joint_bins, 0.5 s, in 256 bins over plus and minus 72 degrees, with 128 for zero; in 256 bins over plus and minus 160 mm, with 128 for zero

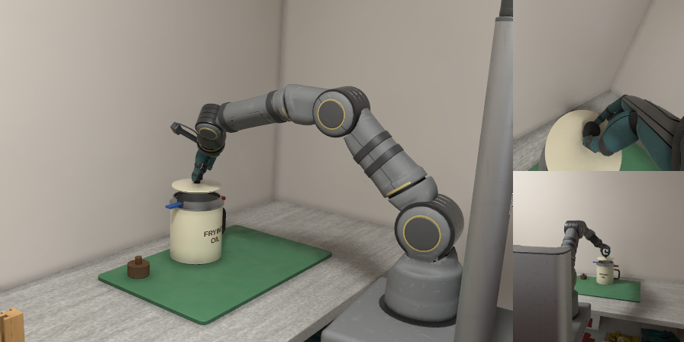R joints -2 37 -4 69 -45 50 109, 662 -109 224, 43 1 -90, 18 -98 8, 12, tips 14 22 104, 13 56 105, 5 38 53. Torso joints 576. Base. Camera -180 993 560, 51 -83 -23, -85 -53 4

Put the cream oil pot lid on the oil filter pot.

129 130 128 130 130 124 131 0 128 128 128 128 128 128 128 128 128 128 128 128 128
